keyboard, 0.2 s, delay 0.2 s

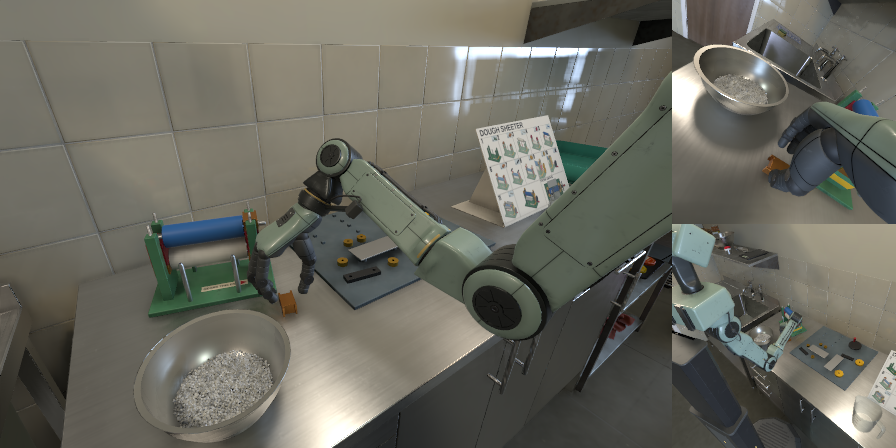R -100 391 506, 2 100 -7, -95 0 -32, 40, tips 20 27 149, 27 86 150, 5 86 150, -16 87 145. Base. Camera 448, -1 45 89, 100 2 0

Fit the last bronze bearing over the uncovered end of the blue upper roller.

> a1 f12 x1
